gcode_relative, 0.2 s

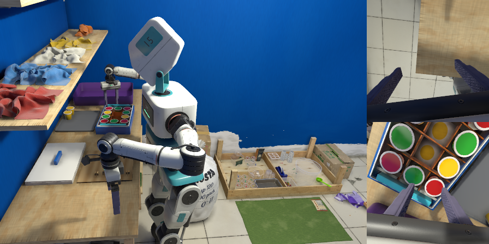R 231 -690 106, 1 -10 -100, 99 10 0, 65. L 380 350 162, 0 0 -100, 0 -100 0, 128. Base. Camera 462 1201 956, -35 -81 -47, -93 37 5

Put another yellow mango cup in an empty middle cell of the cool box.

T1 G91 G1 X15.2 Y-4.3 Z0.4 A2.3 B0.4 C-8.0 S65.3
